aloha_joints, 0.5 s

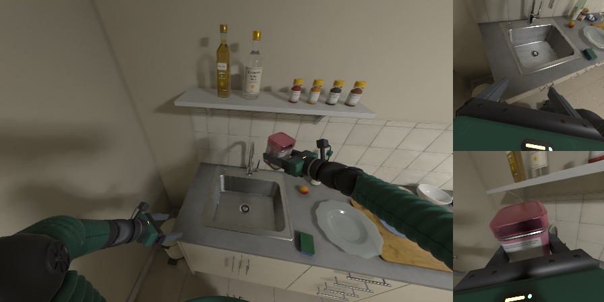R joints 78 20 79 110 73 29 75, 609 -106 509, 74 61 -30, 63 -77 -1, 73. L joints 27 7 -17 141 66 46 48, 390 286 247, 52 -38 -77, -57 -82 1, 100. Torso joints 798. Base. Head 8 38. Camera 119 17 887, 78 11 -62, 14 -99 0
[0.478, 0.117, -0.291, 2.468, 1.144, 0.805, 0.838, 0.91, 1.363, 0.354, 1.378, 1.922, 1.280, 0.512, 1.307, 0.67, 0.798, 0.000, 0.000, 0.000, 0.141, 0.665]

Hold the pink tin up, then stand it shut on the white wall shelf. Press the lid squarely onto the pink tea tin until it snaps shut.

[0.476, 0.110, -0.290, 2.474, 1.145, 0.801, 0.840, 0.91, 1.372, 0.352, 1.380, 1.923, 1.281, 0.519, 1.306, 0.58, 0.798, 0.010, 0.043, -0.012, 0.139, 0.665]
